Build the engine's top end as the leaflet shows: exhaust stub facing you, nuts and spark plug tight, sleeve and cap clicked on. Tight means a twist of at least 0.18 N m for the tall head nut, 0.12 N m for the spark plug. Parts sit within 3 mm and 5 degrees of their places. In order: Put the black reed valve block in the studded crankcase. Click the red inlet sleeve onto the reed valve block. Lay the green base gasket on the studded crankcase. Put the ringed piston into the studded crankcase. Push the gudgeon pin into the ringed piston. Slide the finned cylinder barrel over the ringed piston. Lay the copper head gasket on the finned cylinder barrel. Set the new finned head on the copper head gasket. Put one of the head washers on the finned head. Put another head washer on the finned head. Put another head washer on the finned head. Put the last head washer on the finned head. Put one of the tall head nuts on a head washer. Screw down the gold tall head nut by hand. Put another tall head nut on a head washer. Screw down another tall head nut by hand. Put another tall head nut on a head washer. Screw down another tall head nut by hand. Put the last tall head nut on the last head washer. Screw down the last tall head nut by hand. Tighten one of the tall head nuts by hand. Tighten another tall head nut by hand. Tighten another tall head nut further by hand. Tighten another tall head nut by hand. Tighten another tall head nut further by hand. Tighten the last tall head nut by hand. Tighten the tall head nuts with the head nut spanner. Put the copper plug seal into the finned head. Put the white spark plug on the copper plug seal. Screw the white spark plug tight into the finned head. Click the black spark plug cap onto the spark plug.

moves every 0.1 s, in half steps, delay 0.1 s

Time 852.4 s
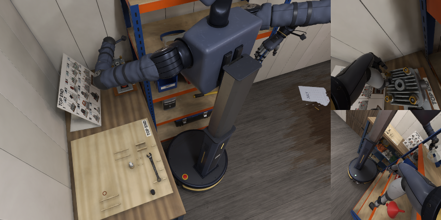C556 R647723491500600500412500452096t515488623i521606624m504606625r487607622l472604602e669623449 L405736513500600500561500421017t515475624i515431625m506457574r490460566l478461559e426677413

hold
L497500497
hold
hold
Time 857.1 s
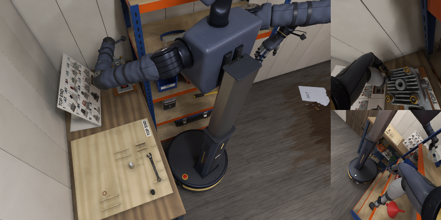C556 R647723491500600500412500452096t515488623i521606624m504606625r487607622l472604602e669623448 L405736512500600500561500421001t516465624i516443625m507456568r490458561l478459555e426677413

Lt499481493
Lt499480493i502521491
Lt501481494l501500501
Lt502483495i497506497
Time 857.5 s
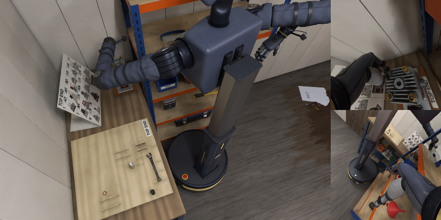C556 R648723491500600500412500452096t515488623i521606624m504606625r487607622l472604602e669623448 L406736512500600500561500421000t514461623i522458620m507456569r490458561l478459555e426677412

Li497505498
Lt503484495i497506497
Lt494501501i503489505
Lt492502500i505487505
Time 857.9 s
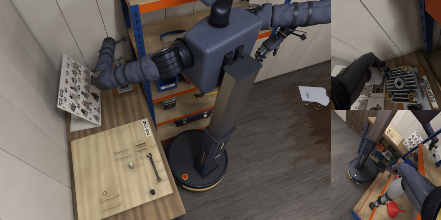C556 R648723491500600500412500452096t515488623i521606624m504606625r487607622l472604602e669623448 L406736511500600500561500421000t513460624i521460620m507456569r490458562l479459556e426677412

Lt490503500i508486505
Lt496503499i506487503
Lt503505499i499489501
Lt509507500i491493500
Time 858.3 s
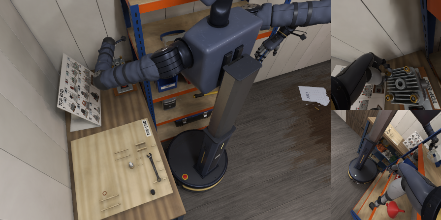C556 R647723491500600500412500452096t515488623i521606624m504606625r487607622l472604602e669623448 L405736512500600500561500421000t504464624i528446625m507456569r490458562l479459556e426677412

Lt512506500i489495500
Lt509500500i492500500
Lt505491498i498509498
Lt502482495i502517495
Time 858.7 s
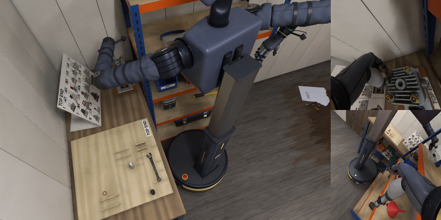C556 R647723491500600500412500452096t515488623i521606624m504606625r487607622l472604602e669623449 L405736512500600500561500421006t517469624i516440625m507456569r490458562l479459556e426677412

Lt501480494i503521493
Lt497483495i503520493
Lt497482494
Lt498481494i504520492
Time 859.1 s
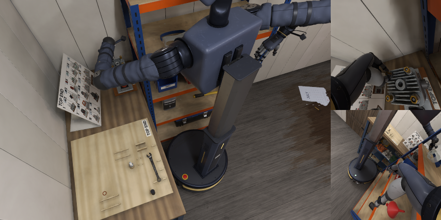C556 R647723491500600500412500452096t515488623i521606624m504606625r487607622l472604602e669623449 L405736512500600500561500421001t516465624i516443626m507456569r490458562l479459556e426677412

Lt499481493i503521491
L498502499498500500500t499480493
Lt503482494
Lt503483495i499505498
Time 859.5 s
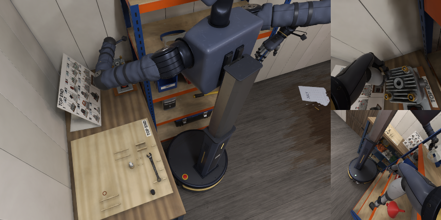C556 R648723491500600500412500452096t515488623i521606624m504606625r487607622l472604602e669623448 L406736512500600499561499421000t513460623i520458620m507456569r490458562l479459556e426677413

Lt504484496i500505499
Li501504499
Lt504491498i502498501
Lt495499499i504492502
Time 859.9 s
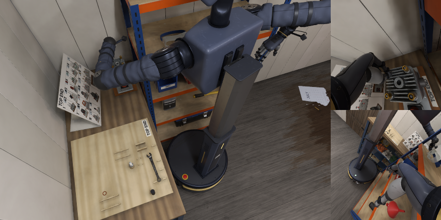C556 R648723491500600500412500452096t515488623i521606624m504606625r487607622l472604602e669623448 L406736511500600499561499421000t514459624i522458621m507456569r490458562l479459556e426677412

Lt489504500i507487504
Lt489505500i506487504
Lt497506499i503485504
Lt505506499i495490501
